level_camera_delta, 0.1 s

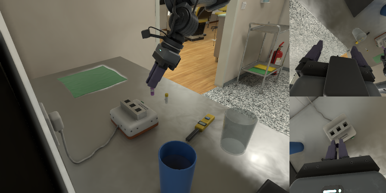R 10 273 549, -48 87 -12, -23 0 97, 13. L 454 106 292, -8 99 15, -96 -12 27, 94. Base. Camera 441, -2 51 86, 100 5 0

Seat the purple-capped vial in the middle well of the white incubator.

R474507499500502501497 L500500500
